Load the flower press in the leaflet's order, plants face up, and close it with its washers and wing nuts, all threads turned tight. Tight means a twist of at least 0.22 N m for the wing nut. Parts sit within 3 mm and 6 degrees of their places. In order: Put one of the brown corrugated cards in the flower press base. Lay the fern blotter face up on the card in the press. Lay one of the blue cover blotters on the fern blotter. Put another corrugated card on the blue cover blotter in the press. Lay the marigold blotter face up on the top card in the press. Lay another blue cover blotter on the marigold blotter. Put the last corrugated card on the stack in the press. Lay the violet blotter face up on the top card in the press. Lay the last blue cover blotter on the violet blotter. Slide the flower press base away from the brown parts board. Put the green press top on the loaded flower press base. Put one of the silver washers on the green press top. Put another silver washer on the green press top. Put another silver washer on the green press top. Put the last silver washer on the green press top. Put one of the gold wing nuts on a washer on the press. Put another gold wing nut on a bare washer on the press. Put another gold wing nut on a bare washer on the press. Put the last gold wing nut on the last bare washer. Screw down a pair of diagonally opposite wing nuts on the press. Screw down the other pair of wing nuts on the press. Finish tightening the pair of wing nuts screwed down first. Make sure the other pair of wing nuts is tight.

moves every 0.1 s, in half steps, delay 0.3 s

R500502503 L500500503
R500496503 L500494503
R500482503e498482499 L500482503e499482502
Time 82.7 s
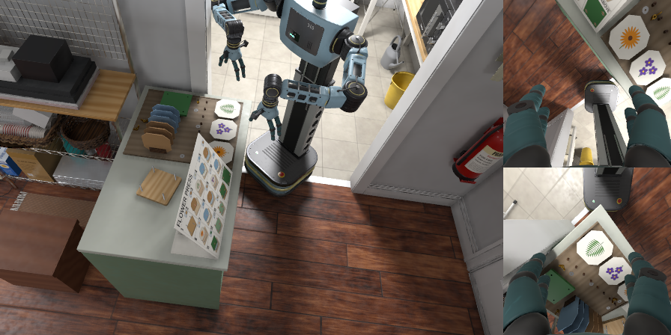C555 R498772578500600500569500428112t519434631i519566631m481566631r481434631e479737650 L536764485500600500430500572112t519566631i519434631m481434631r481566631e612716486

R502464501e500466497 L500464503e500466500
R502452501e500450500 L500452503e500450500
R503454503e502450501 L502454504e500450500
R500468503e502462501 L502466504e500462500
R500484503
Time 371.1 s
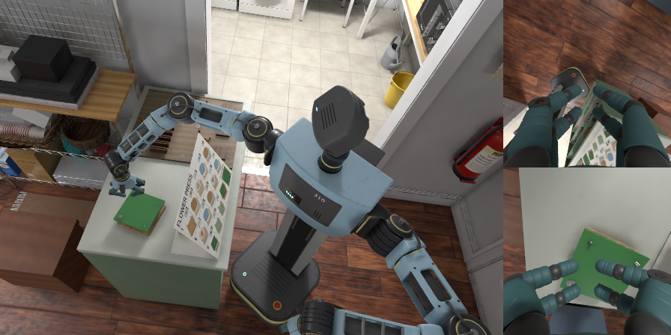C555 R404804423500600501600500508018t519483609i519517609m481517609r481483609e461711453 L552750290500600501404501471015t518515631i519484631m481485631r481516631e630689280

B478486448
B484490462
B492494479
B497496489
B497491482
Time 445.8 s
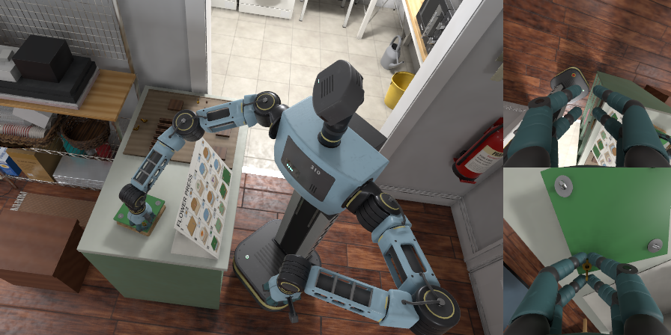C555 R421813390500600500559500581000t519493631i519507631m481506631r481493631e465724443 L542750312501600500402501482015t518515631i519484631m481485631r481516631e616689292

R500500500500640500500
R500500500500640500500
R500500502500642500500
R500500502500638500500
R500500502500620500500
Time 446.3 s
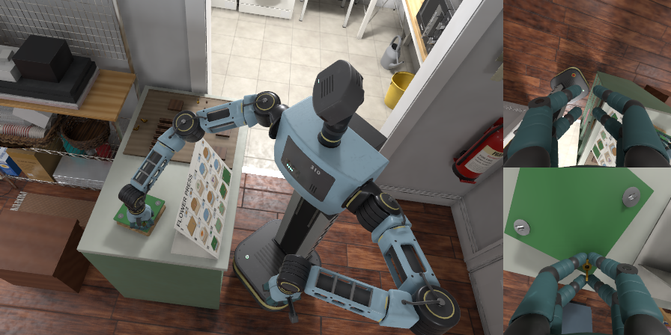C555 R421813390500600500599500512000t518494631i519507631m481506631r481493630e465724443 L542750312501600500402501482015t518515631i519484631m481485631r481516631e616689292

R500500502500594500500
R502500502500554500500
R502500502500518500500t500508496i500486493m500489494r500511495
Rt500503499i500495498m500496498r500504498
Rt500499500i500501500m500501500r500499500
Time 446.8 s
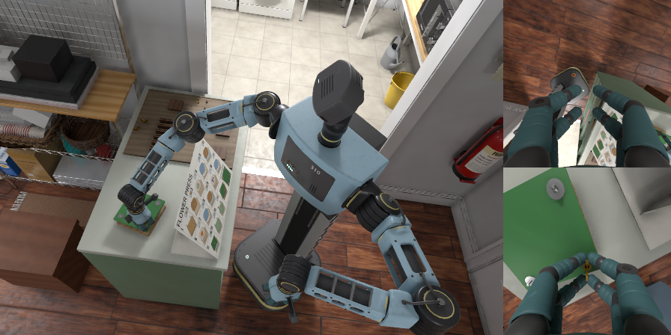C555 R420813390500600500573500432000t518494631i519507631m481506631r481493631e466725443 L542750312501600500402501482015t518515631i519484631m481485631r481516631e616689292

Rt500497500i500503500m500503500r500497500
Rt500495500i500505500m500505500r500495500
Rt500489500i500510500m500512500r500489500
Rt500491500i500508500m500509500r500491500
Rt500495499r500495500
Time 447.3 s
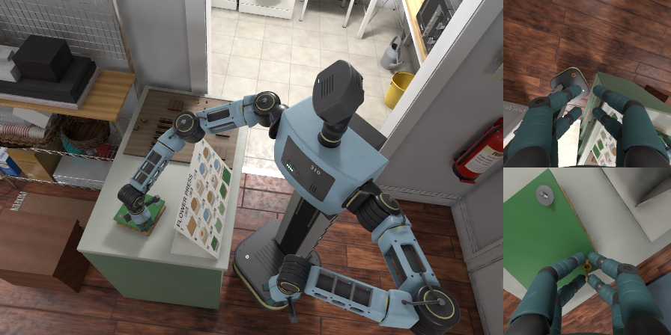C555 R420813390500600500567500426002t519492632i519509632m481507631r481491631e466725443 L542750312501600500402501482015t518515631i519484631m481485631r481516631e616689292

Ri500501499r500499500
hold
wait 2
R502496500
R502486502
R502474502500496500500i500501500
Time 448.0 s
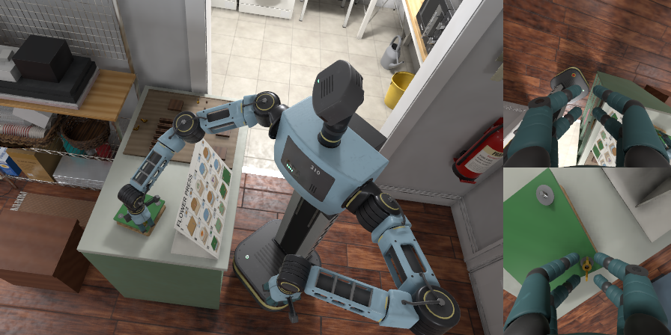C555 R420813390500600500568500426019t519482631i519517631m481518631r481482631e466725443 L542750312501600500402501482015t518515631i519484631m481485631r481516631e616689292

R503462506500478500500e492474515
R501456510500454500500
R502464516500422500500
R503478522500396500500
R503488526500380500500
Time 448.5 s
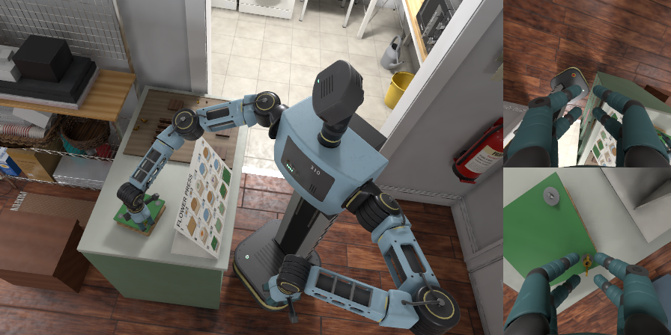C555 R420809390500600501572500431020t519482631i519518631m481518631r481482631e465723444 L542750312501600500402501482015t518515631i519484631m481485631r481516631e616689292

R503492526500372500500
R503494526500368500500
R503496526500366500500
R503496526500366500500
R503496526500366500500
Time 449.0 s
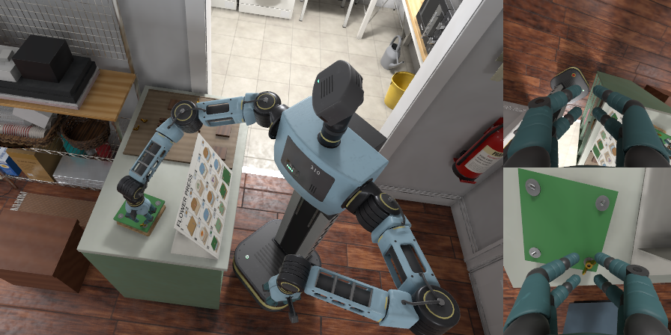C555 R420805394500600500600500496020t519482631i519518631m481518631r481482631e464719450 L542750312501600500402501482015t518515631i519484631m481485631r481516631e616689292

R503496526500366500500
R503496526500366500500
R503496526500366500500
R503496526500366500500
R503498526500366500500e500492514
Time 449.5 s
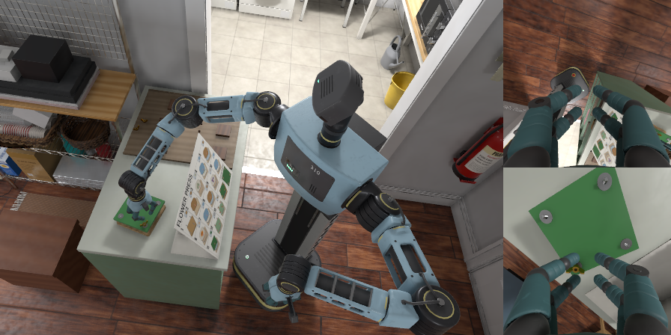C555 R421805399500600500571500570020t519482631i519518631m481518631r481482631e464719455 L542750312501600500402501482015t518515631i519484631m481485631r481516631e616689292

R503498526500366500500
R503498526500366500500
R501498526500366500500
R503498526500364500500
R503498526500364500500
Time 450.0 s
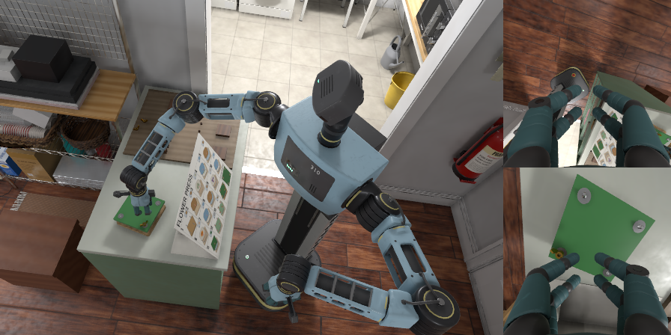C555 R421805404500600500478500598020t519482631i519518631m481518631r481482631e464717459 L542750312501600500402501482015t518515631i519484631m481485631r481516631e616689292

R503498526500366500500
R503498526500368500500
R503498526500372500500
R503498524500382500500
R502498518500406500500
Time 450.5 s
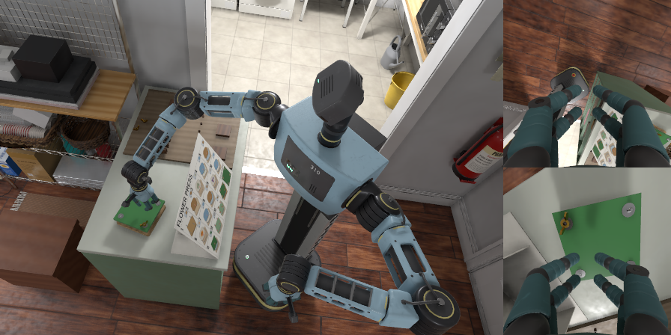C555 R421804409500600500409500542020t519482631i519518631m481518631r481482631e465717463 L542750312501600500402501482015t518515631i519484631m481485631r481516631e616689292

R502498514500432500500
R503498508500460500500
R502498504
hold
hold
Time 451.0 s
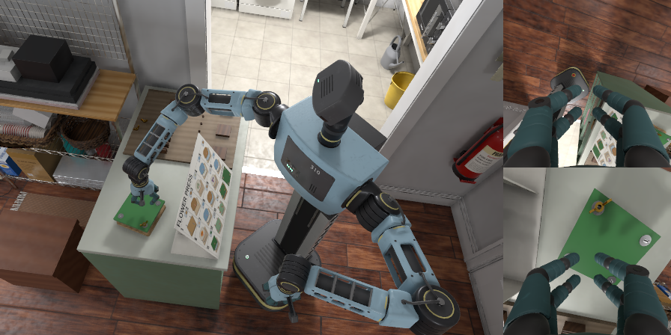C555 R421804413500600500402500479020t519482631i519518631m481518631r481482631e465716466 L542750312501600500402501482015t518515631i519484631m481485631r481516631e616689292

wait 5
R502496500
hold
hold
hold
hold
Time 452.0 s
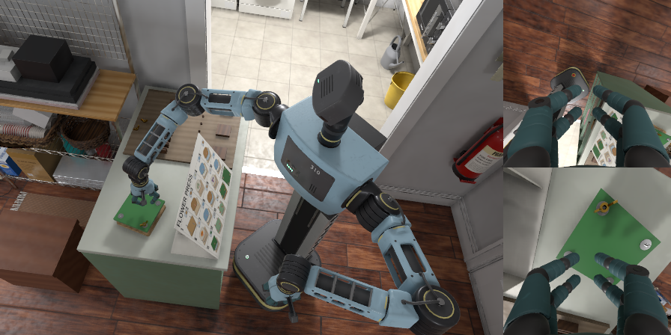C555 R421804413500600500404500470020t519482631i519518631m481518631r481482631e465716467 L542750312501600500402501482015t518515631i519484631m481485631r481516631e616689292

B497497496
B489488484
B478477468
R502500514 B469468455
B464463449
B465464451
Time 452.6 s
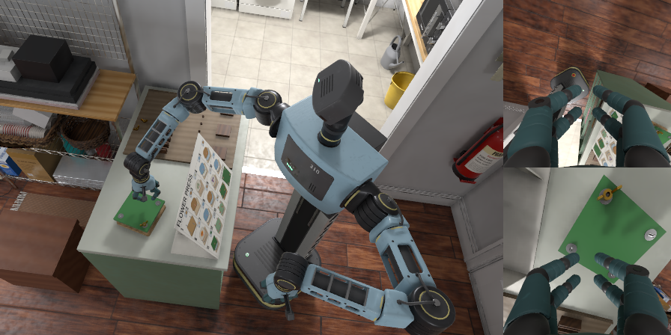C555 R421804421500600501404500473020t519482631i519518631m481518631r481482631e467716472 L540751315500600501401501485015t518515631i519484631m481485631r481516631e614689294

B472470460
B482481474
B492491488
B496490488
B492478475
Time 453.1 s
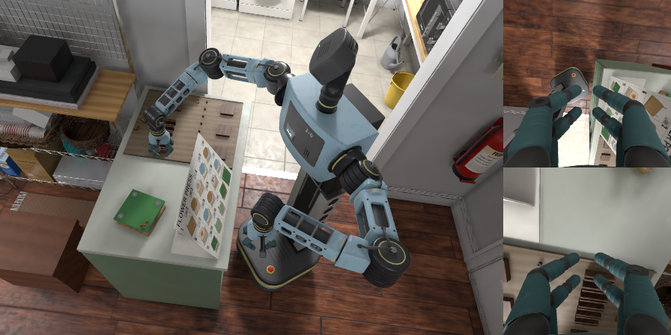C555 R428804476500600499400500490020t519482631i519518631m481518631r481482631e481716515 L527749353501600499400501502015t518515631i519484631m481485631r481516631e596689315

B485464461
B481455452
B480453450
B482458455
B486469467
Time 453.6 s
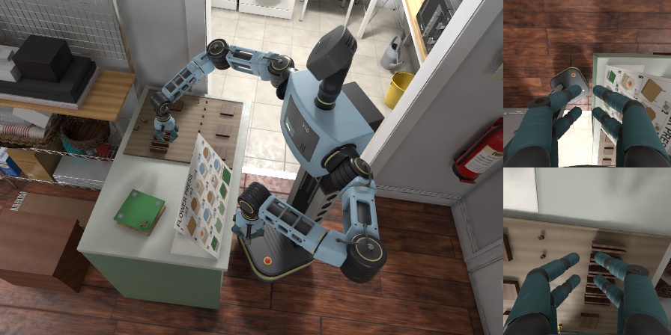C555 R430804499500600501400500499020t519482631i519518631m481518631r481482631e487716536 L517751367501600501401500512015t518515631i519484631m481485631r481516631e584689326

B493483482
hold
hold
hold
hold
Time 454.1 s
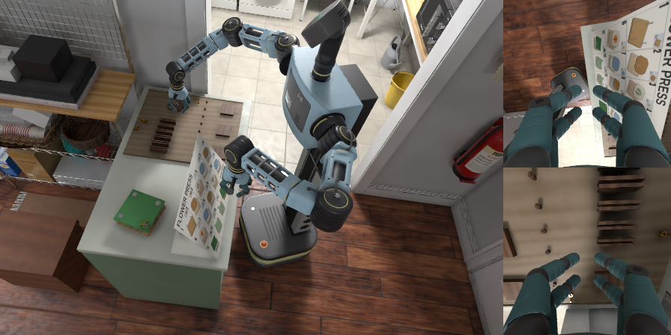C555 R437804539500600499401500512020t519482631i519518631m481518631r481482631e499716569 L508749398501600499403501524015t518515631i519484631m481485631r481516631e567689348

hold
hold
hold
hold
hold
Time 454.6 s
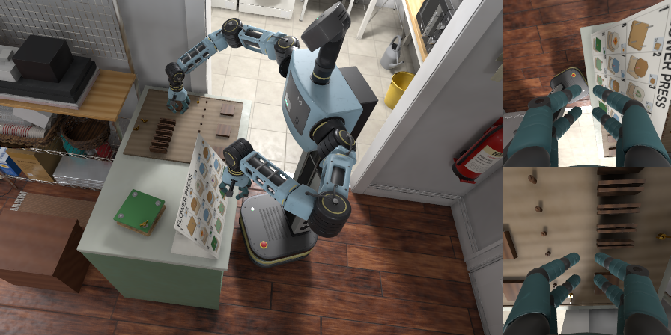C555 R437804538500600500401500512020t519482631i519518631m481518631r481482631e499716569 L507750397501600500403501524015t518515631i519484631m481485631r481516631e567689348

hold
hold
R505498504
R511498519
R521500539
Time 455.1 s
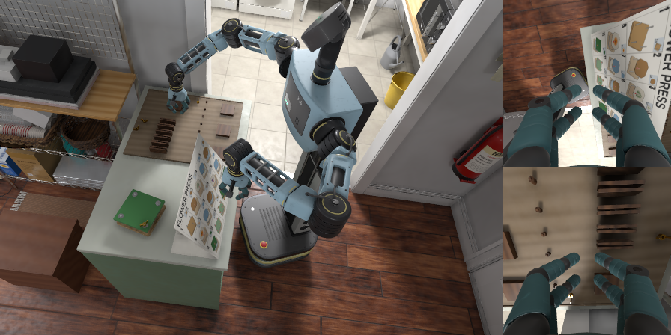C555 R437804538500600500401500512020t519482631i519518631m481518631r481482631e499716569 L507750396501600500403501524015t518515631i519484631m481485631r481516631e567689348

R539504577
R554508610
R564518632
R566530635
R563540626
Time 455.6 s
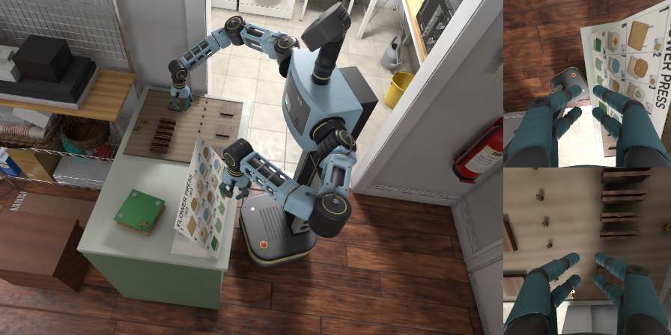C555 R440804543500600500401500512020t519482631i519518631m481518631r481482631e502715573 L507750396501600500403501524015t518515631i519484631m481485631r481516631e567689348

R555544612
R542538587
R531528561
R519516535
hold
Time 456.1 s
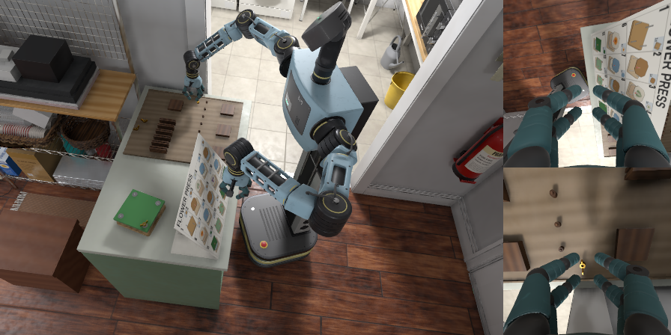C555 R452811570500600499401500512020t519482631i519518631m481518631r481482631e514713583 L507750397501600500403501524015t518515631i519484631m481485631r481516631e567689348

hold
hold
hold
R503516501502494499500
R503534501503490501500
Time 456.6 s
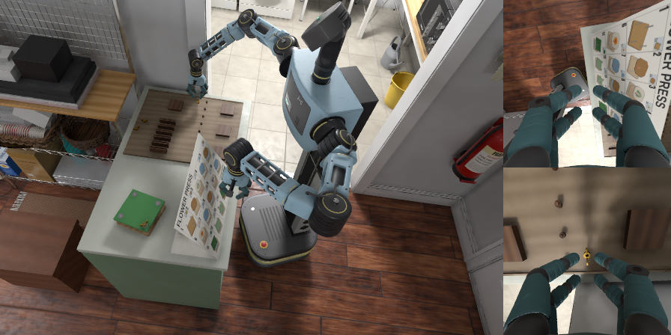C555 R455814576500600500401500512020t519482631i519518631m481518631r481482631e516713584 L507750397501600500403501524015t518515631i519484631m481485631r481516631e566689348

R503550501
R503556498501494502500
R503548498
R502534499
R502520499
Rt500504500i500496500m500495500r500505500
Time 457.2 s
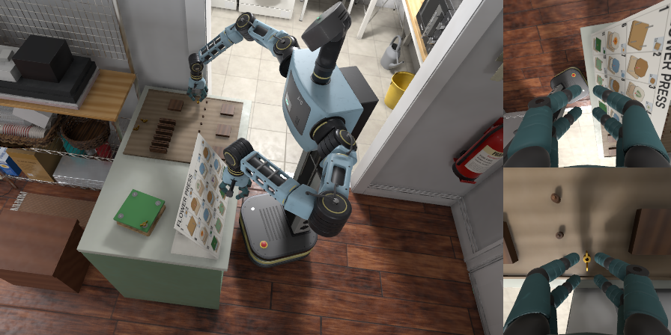C555 R455821576500600500400500507020t519482631i519518631m481518631r481482631e514717582 L507750397501600500403501524015t518515631i519484631m481485631r481516631e566689348

R502502499500500500500
Ri500496500m500495500
Rt500504500i500496500m500495500r500505500
Ri500496500m500495500r500505500
Rt500504500i500496500m500495500
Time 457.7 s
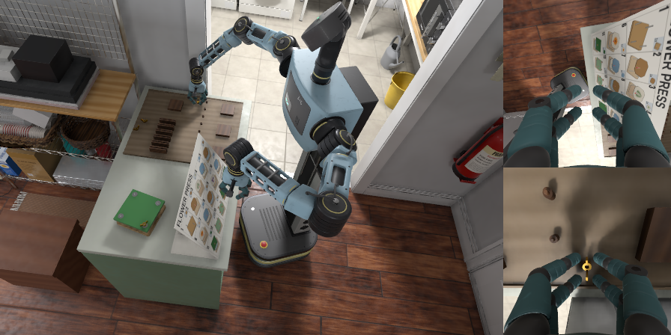C555 R455826576500600500400500507015t519485631i519516631m481515631r481485631e512719580 L507750397501600500403501524015t518515631i519484631m481485631r481516631e566689348

Rt500504500i500496500m500495500r500505500
Rt500504500i500496500m500495500r500505500
Rt500504500i500496500m500499500r500500501
Rt500502500i500498500m500500499r500499499
Rt500503499i500495498m500492497r500508497
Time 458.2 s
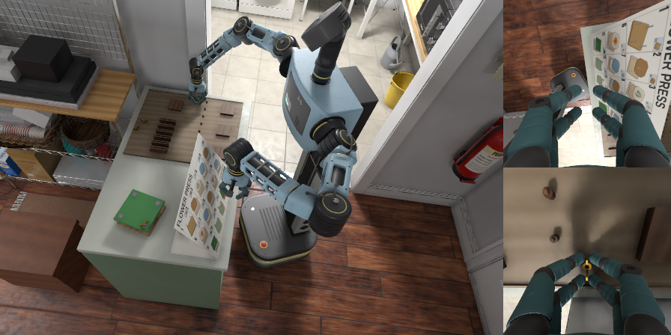C555 R455826576500600500400500507005t519489631i519511631m481509631r481491631e512719580 L507750397501600500403501524015t518515631i519484631m481485631r481516631e566689348

Rt500506496i500489494m500486493r500514493
Rm500487494
hold
Rt500506498r500512495
hold
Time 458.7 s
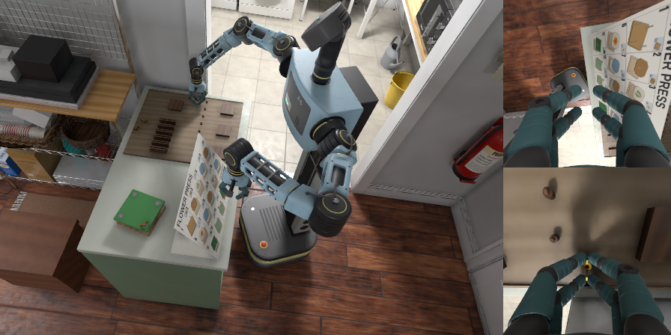C555 R455826576500600500400500507000t519493631i519508631m481506631r481492631e512719580 L507750396501600500403501524015t518515631i519484631m481485631r481516631e566689348

R503494498i500490496
R503480498m500488494r500513494
R502462499t500507497i500489495m500487494
R495438496500502500500
R484418493500508500500r500514494
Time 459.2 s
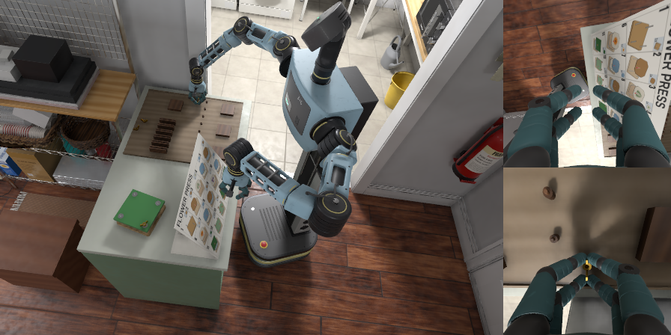C555 R455826576500600500400500507000t519493630i519507630m481506631r481493631e512719580 L507750397501600500403501524015t518515631i519484631m481485631r481516631e566689348

R458404483500524500500i500487494m500486493r500515493
R432402475500538500500t500508496i500486493m500484492r500516492
R419424469500544500500
R422452470497544499500e445504458
R445476477497532499500
